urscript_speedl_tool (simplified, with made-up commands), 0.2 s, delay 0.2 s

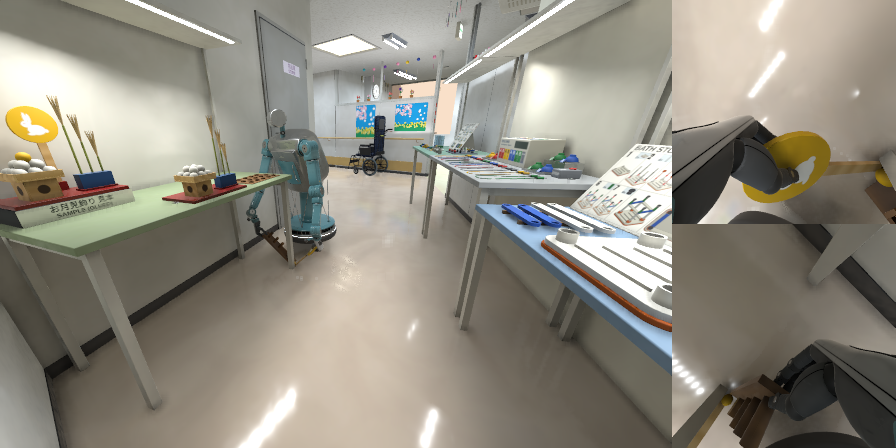R -591 813 1832, 82 45 -35, -39 89 22, 7, tips 14 32 124, 22 53 125, 4 56 126. L -178 853 1654, -49 61 63, -71 -69 12, 3, tips 15 -35 124, 21 -53 126, 4 -54 125. Base. Camera 1036, -1 37 93, 100 1 0

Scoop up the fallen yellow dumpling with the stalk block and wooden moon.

right: speedl(in_tool([0.001, -0.002, 0.004, 0.00, 0.00, 0.00]), a=5)
right: rq_move(255)
right: set_thumb([0.000, 0.000, 0.000])
right: set_index([0.000, 0.000, 0.000])
right: set_middle([0.000, 0.000, 0.000])
left: speedl(in_tool([0.001, 0.009, 0.002, 0.00, 0.00, 0.00]), a=5)
left: rq_move(255)
left: set_thumb([0.000, 0.000, 0.000])
left: set_index([0.000, 0.000, 0.000])
left: set_middle([0.000, 0.000, 0.000])
set_base([0.000, 0.000, 0.00])
